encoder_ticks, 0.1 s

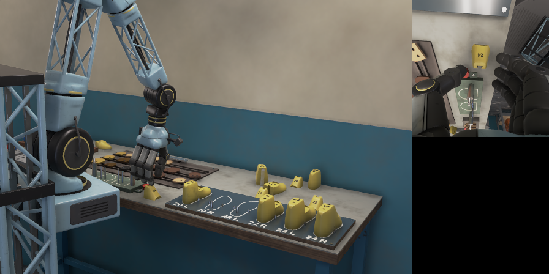R joints -13 8 -5 142 13 33 160, 426 88 84, -4 10 -99, -95 -30 1, 54, tips 0 -39 176, 30 38 178, 0 38 178, -30 37 178. Torso joints 454. Base. Camera -521 -1236 594, 65 72 -23, 75 -66 3
1895,2136,1993,3659,2194,2422,3869,54,0,-39,176,30,38,178,0,38,178,-30,37,178,454,0,0,2048

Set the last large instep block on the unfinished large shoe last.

1897,2147,1996,3665,2211,2404,3864,53,0,-39,176,30,38,178,0,38,178,-30,37,178,454,0,0,2048
